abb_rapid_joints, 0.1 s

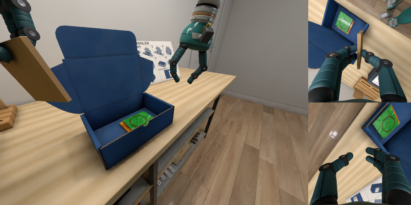R joints 93 45 -77 77 101 -79 -41, 539 -100 148, 0 17 -98, 0 98 17, 30, tips 0 -24 145, 12 22 147, -12 23 146. L joints 72 79 -41 132 100 -87 54, 352 193 244, 17 -21 -96, -93 29 -22, 3, tips 0 10 145, 12 -11 146, -12 -10 147. Torso joints 485. Base. Head 0 30. Camera 198 0 247, 87 0 -50, 0 -100 0
T_ROB_R: MoveAbsJ [92.7,45.2,-77.5,76.8,101.4,-78.6,-40.7], vmax, fine, tool0;
T_ROB_R: g_MoveTo 29.9;
T_ROB_R: Set_thumb [0.0,-24.4,145.3];
T_ROB_R: Set_index [11.5,22.4,146.6];
T_ROB_R: Set_middle [-11.5,22.7,146.2];
T_ROB_L: MoveAbsJ [72.4,78.7,-40.7,132.4,100.4,-87.3,53.6], vmax, fine, tool0;
T_ROB_L: g_MoveTo 3.4;
T_ROB_L: Set_thumb [0.0,10.0,145.4];
T_ROB_L: Set_index [11.5,-10.9,146.3];
T_ROB_L: Set_middle [-11.5,-10.1,146.8];
Set_torso [485.5];
Set_base [0.0,0.0,0.0];
Set_head [-0.1,29.7];

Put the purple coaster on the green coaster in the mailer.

T_ROB_R: MoveAbsJ [92.7,45.3,-77.5,76.9,101.4,-78.6,-40.6], vmax, fine, tool0;
T_ROB_R: g_MoveTo 30.2;
T_ROB_R: Set_thumb [0.0,-24.5,145.3];
T_ROB_R: Set_index [11.5,22.6,146.7];
T_ROB_R: Set_middle [-11.5,23.7,146.3];
T_ROB_L: MoveAbsJ [74.8,69.4,-43.7,130.0,94.1,-86.6,51.1], vmax, fine, tool0;
T_ROB_L: g_MoveTo 0.0;
T_ROB_L: Set_thumb [0.0,0.9,141.2];
T_ROB_L: Set_index [11.5,-4.2,143.5];
T_ROB_L: Set_middle [-11.5,-2.3,143.9];
Set_base [0.0,-0.2,0.0];
